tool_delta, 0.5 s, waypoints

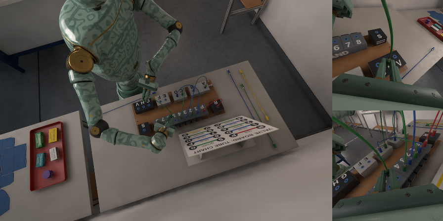R -35 885 262, 33 50 80, 92 1 -39, 12. L -197 883 384, -32 59 -74, -92 -1 39, 12. Base. Camera 1801, -7 94 33, 100 7 0

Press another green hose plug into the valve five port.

R486524507500501500488 L490475510500503500488 B500500500
